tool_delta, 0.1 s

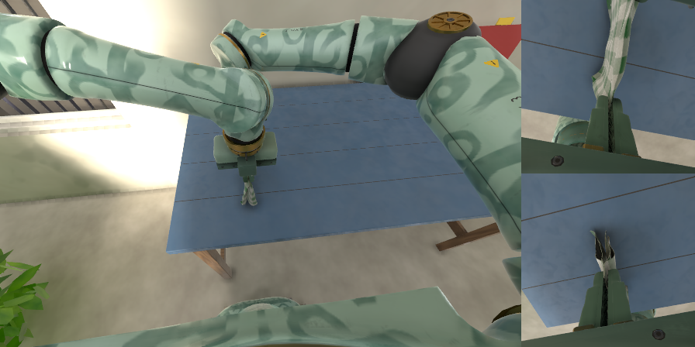R -43 360 363, 1 99 -10, 99 1 11, 3. L -28 360 251, -1 100 9, 99 0 11, 3. Base. Head -7 54. Camera 509, 0 81 58, 100 0 0

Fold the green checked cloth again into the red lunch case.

R500500487500500500497 L501500488500500499497 B500500500 E500499
